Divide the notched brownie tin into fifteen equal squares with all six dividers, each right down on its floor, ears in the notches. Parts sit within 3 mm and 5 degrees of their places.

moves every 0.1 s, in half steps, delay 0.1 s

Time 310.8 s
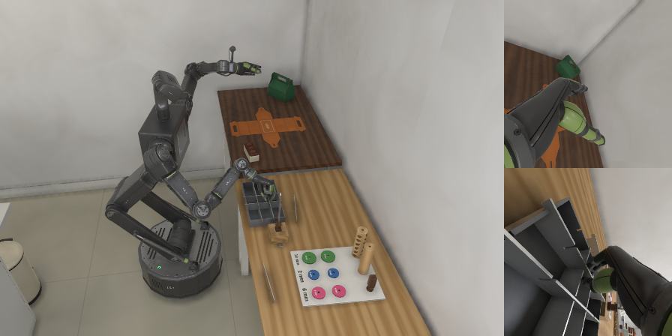C538 R523848628518582446598491519000t515542624i523554625m506555625r490539558l478542551e441839598 L513746783597525494500475403096t515512623i521394624m504394625r487393622l472396602e416762806

R498508499
hold
R498500499
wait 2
Rt501510496i499494498m500495498
Rt501500500i500499500m500499500
Rt500498500i500502500m500502500
Rt500496500i500504500m500504500
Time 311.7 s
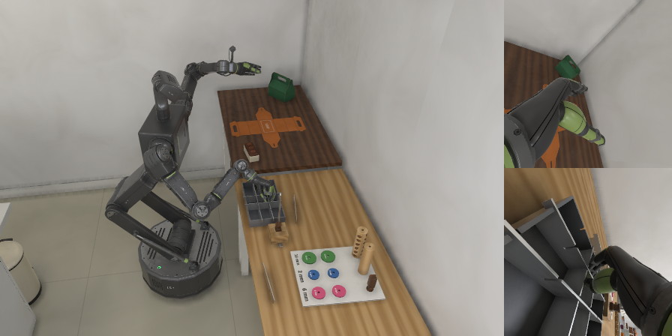C538 R523850628518582446598491519000t515540624i523555625m506555625r490539558l478542551e441840598 L512746783597525494500475403096t515512623i521394624m504394625r487393622l472396602e416762806

Rt500493500i500507500m500506500r500500502l500499501
Ri501507500l500498504
Ri501506500m500502500r500501505l500499503
Ri501504500l501498503
R498490499r500500502l501499504
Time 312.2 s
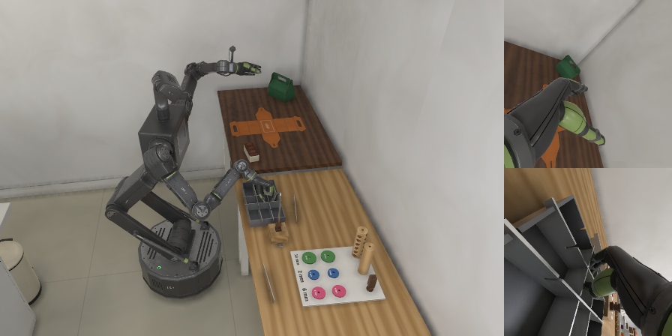C538 R523850628518582446598491519014t514533624i523563625m506561625r490539562l478540555e440840598 L512746783597525494500475403096t515512623i521394624m504394625r487393622l472396602e416762806

R498474499r500500502
R504456498i501500500l500501503
R511442495500502500500i500497500l500500502
R531442487500506500500i500496500r500501501
R557456476500512500500
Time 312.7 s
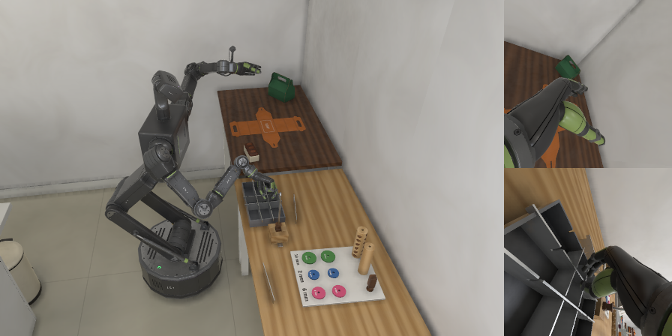C538 R525840628518582446598491518014t515533624i524563625m506561625r490539565l479539559e447835600 L512746783597525494500475403096t515512623i521394624m504394625r487393622l472396602e416762806

R580474467499514502500r500501501
R588484465499514502500
R587490464498514499500
R580494467498514499500
R568498471498510499500
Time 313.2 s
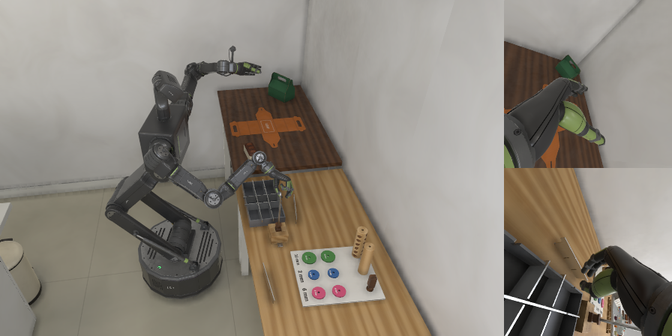C538 R544835620510582443600492506013t515533624i524561625m506561625r491540566l479539560e457825605 L513747783597525494500475403096t515512623i521394624m504394625r487393622l472396602e416762806

R552498477499506497500
R532498485501504498500
R513498492501502498500
hold
hold
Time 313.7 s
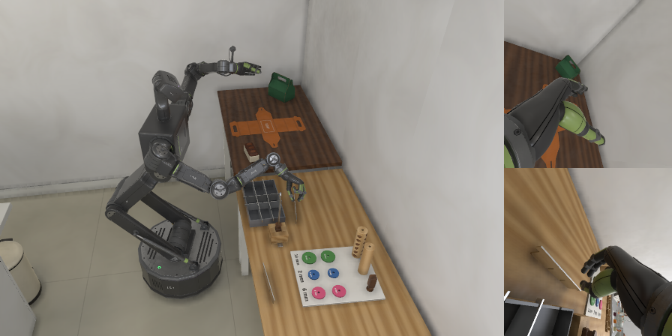C538 R556835616506582443600493500013t514533624i524561625m506561625r491540566l479539560e463817610 L513746783597525494500475403096t515512623i521394624m504394625r487393622l472396602e416762806

hold
R498520499t501496500i500504500m500503500
R498542499501500498500
R497558501
R498560499499500497500t500499500
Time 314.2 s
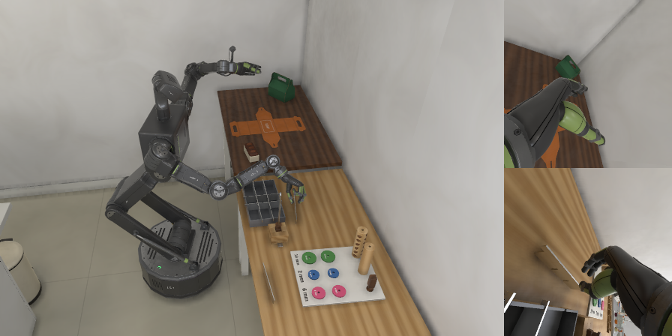C538 R556839616506582443600492500018t515530624i524564625m506563625r491540566l479539560e462819610 L513746783597525494500475403096t515512623i521394624m504394625r487393622l472396602e416762806

R498548499
R498528499
hold
R498502499
hold
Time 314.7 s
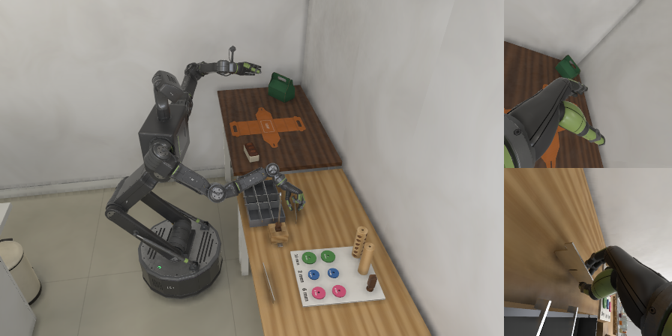C538 R557850616507582443600491500020t515529624i524565625m506564625r491540566l479539560e460823611 L513746783597525494500475403096t515512623i521394624m504394625r487393622l472396602e416762806

hold
Rt500505500i500496500m500495500
hold
Rt500505500i500495500m500495500
Rt500505500i500495500m500495500
Rt500504500i500495500m500495500
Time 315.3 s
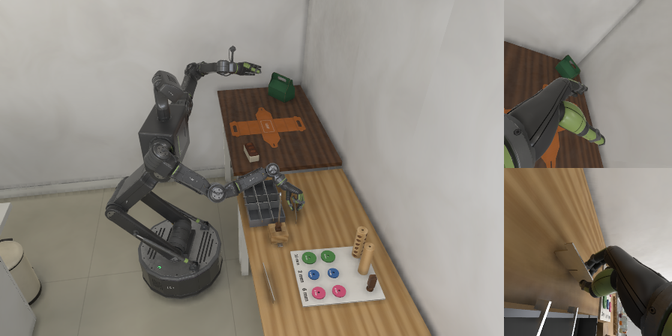C538 R557850616507582443600491500008t515535624i524559625m506558625r491540566l479539560e460823611 L513746783597525494500475403096t515512623i521394624m504394625r487393622l472396602e416762806

Rt500504500i500495500m500495500
Rt500505500i500495500m500495500
Ri500495500m500496500
Rt500505498i499499499m500498498
Rt501513495i498496498m499495496r500500498l500501498
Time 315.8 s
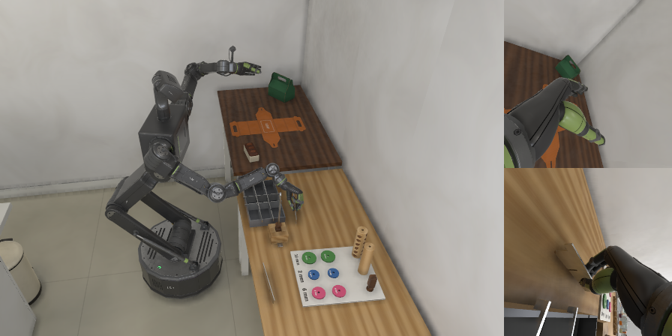C538 R557850616507582443600491500000t515538625i524553626m506553626r491540566l479539560e460823611 L513746783597525494500475403096t515512623i521394624m504394625r487393622l472396602e416762806

Rt502520491i497493496m499491494r500500497l501500497
Rt502520491i498491496m499490495l501500497
R498492499t502519492i498490496r500500497l501500497
R498474499r500500497
R498450499l500500498e511480491
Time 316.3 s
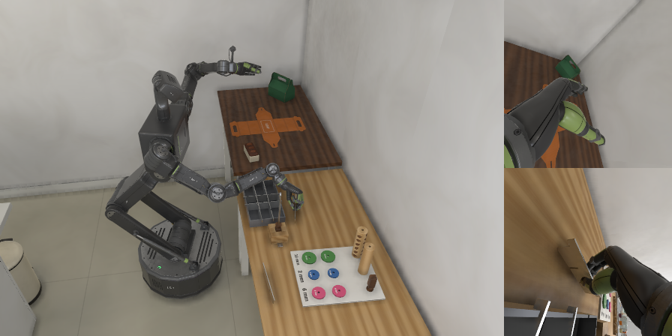C538 R557848616507582443600491500000t516541624i523554625m505553625r491540561l479539555e460823611 L513746783597525494500475403096t515512623i521394624m504394625r487393622l472396602e416762806

R496430499500494500500r499500497l500500498
R492420502500488500500
R482434509500478500500r500501497l500501498
R473454515500468500500
R467470521500462500500
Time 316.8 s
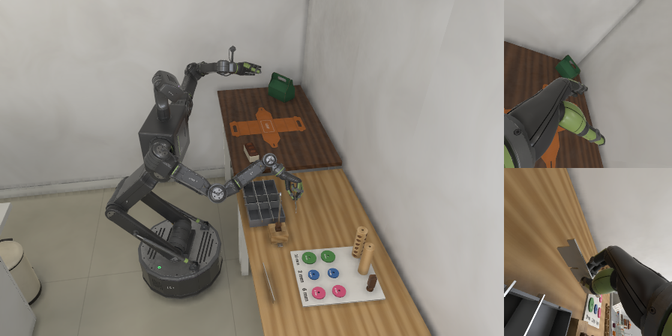C538 R554832618517581444598491516000t516541624i523554625m505553625r490541557l479540552e460821604 L513746783597525494500475403096t515512623i521394624m504394625r487393622l472396602e416762806

R463478523502462501500t501519492r499501499l500501499
R463484523502462501500
R463488523500462500500
R463492523499464502500r500502499l500501499
R464494522499464502500
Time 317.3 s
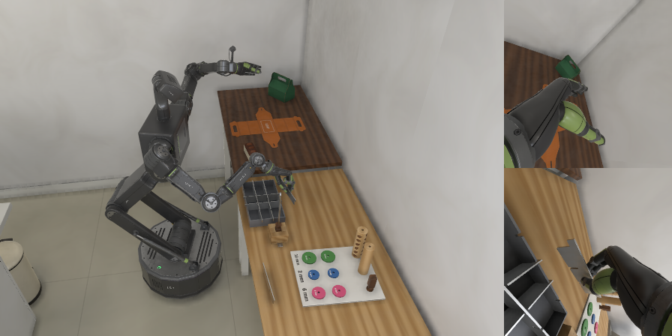C538 R545828625535581453586491550000t515541624i523554625m505553625r490542556l478541551e453825594 L513746783597525494500475403096t515512623i521394624m504394625r487393622l472396602e416762806

R465494520502462501500
R465494520502462501500
R465498520500464500500
R467498521500464500500
R467498521502462501500
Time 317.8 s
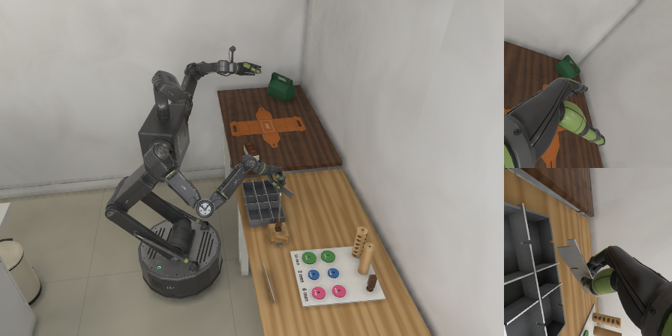C538 R536827632549581468564492577000t515541624i523554625m505553625r490543556l478542551e447827586 L513746783597525494500475403096t515512623i521394624m504394625r487393622l472396602e416762806

R466498518499462502500
R466498518500464500500
R465498520502464501500
R465498520502462501500
R467498521499462502500
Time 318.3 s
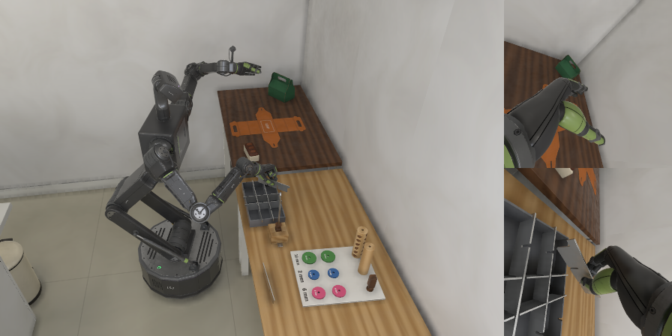C538 R527827638557581487533492594000t515541624i523554625m505553625r490543556l478542551e443826580 L513746783597525494500475403096t515512623i521394624m504394625r487393622l472396602e416762806

R466498523499462502500
R466498523500462500500
R464500522500464500500
R464504522502464501500
R465514520502464501500t500518493
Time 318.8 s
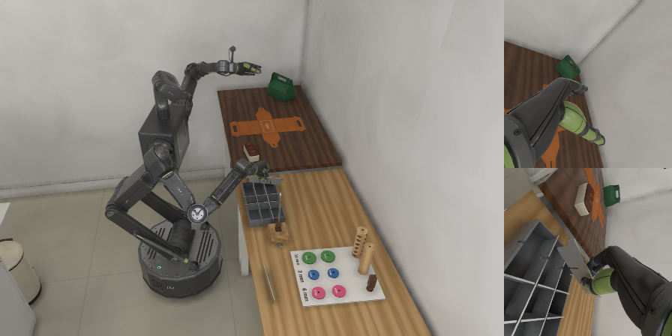C538 R519828645558581505502493600000t515541624i523554625m505553625r490543556l478542551e442825577 L513747783597525494500475403096t515512623i521394624m504394625r487393622l472396602e416762806

R472522517500468500500
R481528511499478502500
R489528505499486502500
R496518499
hold
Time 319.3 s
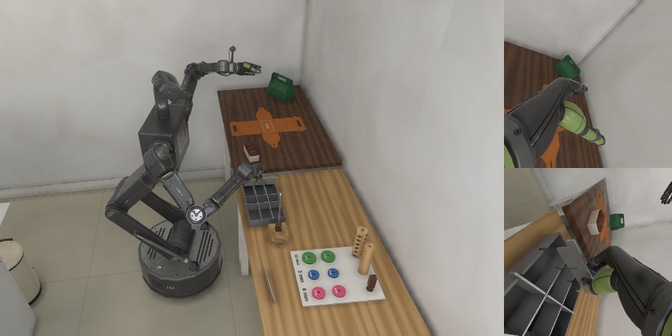C538 R514835649555582517480493598000t515540624i523553625m505553625r490543556l478542551e440827577 L513747783597525494500475403096t515512623i521394624m504394625r487393622l472396602e416762806

hold
hold
Rt501519492r500498501
hold
Rr500498501
Rr500498501
Rr500498501
Rr500498501
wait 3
R497508498498494499500
R498518496496490499500
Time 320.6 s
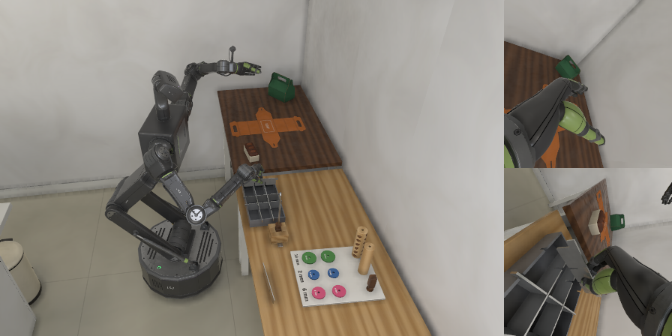C538 R514835649555582517479493598000t515540624i523553625m505553625r490538558l478542551e440827577 L513746783597525494500475403096t515512623i521394624m504394625r487393622l472396602e416762806

R499518497497494498500
R498512499499498494500
R497514498500500493500
R497516498500500493500
R495516497
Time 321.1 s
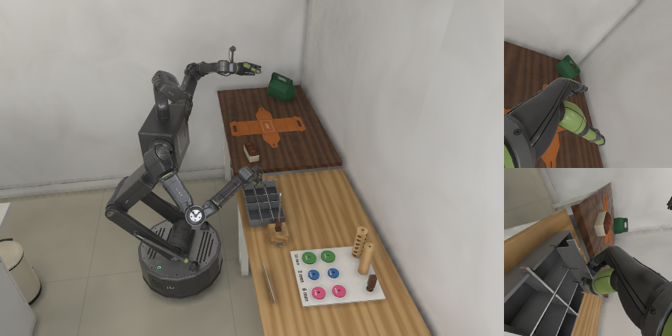C538 R514840648558580518475496597000t515540624i523553625m505553625r490538558l478542551e438829577 L513746783597525494500475403096t515512623i521394624m504394625r487393622l472396602e416762806

R497512498501500498500
R497508498
R497506498
R497510498499500504500
R498514499500500507500
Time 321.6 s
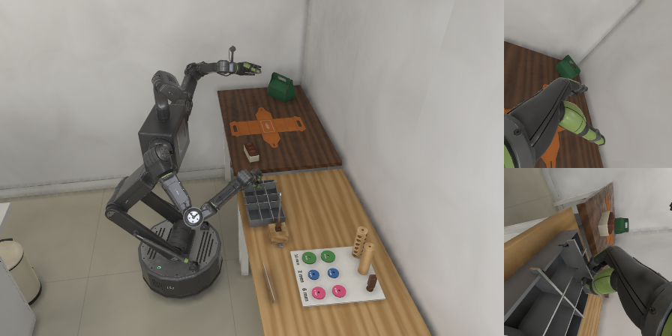C538 R513843648558579518475496597000t515540624i523553625m505553625r490538558l478542551e436830577 L513746783597525494500475403096t515512623i521394624m504394625r487393622l472396602e416762806

R500516500500500507500
R501518498
R501514498499500502500
R498512499
R498510499
